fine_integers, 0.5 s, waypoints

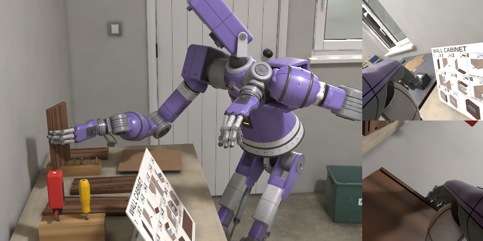R 652 -380 214, 53 -85 -1, 85 53 0, 96, tips 16 -19 119, 21 112 120, 4 111 124, -12 111 119. L 518 321 324, 25 8 -97, -93 -25 -26, 96, tips 15 12 123, 21 -106 124, 4 -106 125, -13 -107 122. Base. Camera 1537 1160 791, -67 -68 -29, -71 70 -1
65230,-37986,21437,7887,14330,-7841,9600,1569,-1905,11942,2135,11178,11974,419,11101,12376,-1216,11090,11902,51767,32148,32386,-23167,17739,-2262,9600,1510,1201,12308,2105,-10571,12421,399,-10626,12528,-1251,-10685,12156,0,0,0

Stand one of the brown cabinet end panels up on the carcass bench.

65174,-37907,21476,7879,14322,-7836,9600,1203,-274,12346,2116,10108,12298,385,10026,12555,-1200,10518,12072,51719,32201,32394,-23171,17736,-2260,9600,1509,1201,12308,2105,-10571,12421,399,-10626,12528,-1251,-10685,12156,-12,-4895,575
